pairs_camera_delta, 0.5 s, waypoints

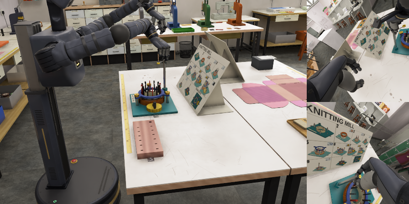R 60 -229 1512, 5 93 36, 76 20 -62, 0, tips 15 37 125, 16 56 126, 7 45 63, -10 43 55, -22 42 51. L 33 -453 1748, 3 91 41, -89 -16 42, 25, tips 15 -27 124, 24 -67 126, 6 -67 125, -10 -40 66, -22 -39 59. Base. Camera 629, -3 -91 -41

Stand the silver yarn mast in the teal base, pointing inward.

R: position x=-1 y=+3 z=+2 grip=+1 thumb thumb_x=+4 thumb_y=+28 thumb_z=-13 index index_x=+5 index_y=-27 index_z=-14 middle middle_x=+0 middle_y=-1 middle_z=+0 ring ring_x=+0 ring_y=-1 ring_z=+0 little little_x=+1 little_y=+0 little_z=+0 | L: position x=-1 y=-1 z=+0 rotation rx=+0.0 ry=+0.1 rz=-0.2 grip=+1 thumb thumb_x=+0 thumb_y=+0 thumb_z=+0 index index_x=+0 index_y=+0 index_z=+0 ring ring_x=+0 ring_y=+0 ring_z=+0 little little_x=+0 little_y=+0 little_z=+0 | base forward=+0 left=+0 turn_left=+0.0
